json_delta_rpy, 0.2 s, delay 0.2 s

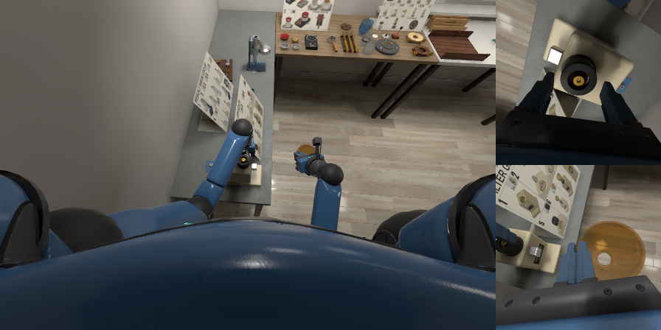R 451 -209 310, 68 19 -71, 27 -96 0, 4. L 481 23 230, 0 0 -100, -18 98 0, 72. Base. Camera 91 0 988, 42 0 -91, 1 -100 0

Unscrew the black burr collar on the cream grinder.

{"left": {"position": {"x": -0.4, "y": -0.1, "z": -0.9}, "rotation": {"roll": 0.0, "pitch": 0.0, "yaw": -23.4}}}
